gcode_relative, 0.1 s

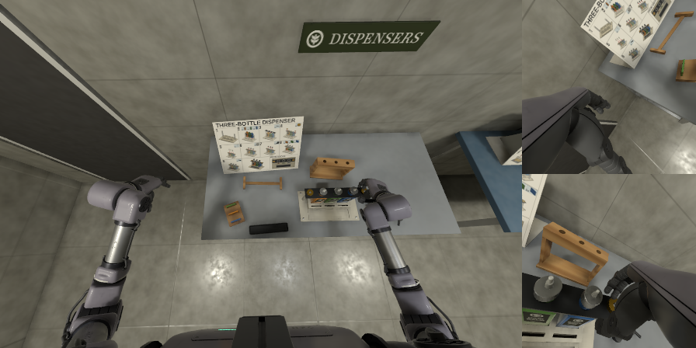R 406 -454 164, 0 0 -100, 93 -36 0, 43, tips 15 17 124, 23 77 125, 5 75 125, -11 40 66, -27 38 59. L 392 403 239, -22 22 -95, -92 26 28, 96, tips 15 12 123, 26 -105 124, 5 -106 125, -16 -106 122, -40 -102 103. Base. Camera 215 -2 916, 36 -1 -93, -3 -100 0

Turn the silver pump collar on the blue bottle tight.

T1 G91 G1 X6.0 Y10.9 Z-1.0 A0.0 B0.0 C0.0 S43.1
